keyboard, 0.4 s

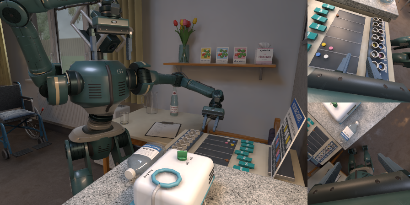R -138 2 693, 0 100 0, -83 0 -56, 110. L 290 372 996, -37 71 -60, -86 -2 50, 46. Base. Camera 1287, 0 23 97, 100 0 0

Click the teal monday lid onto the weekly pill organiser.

L> d6 r1 s14 i4 e10 l3 z20
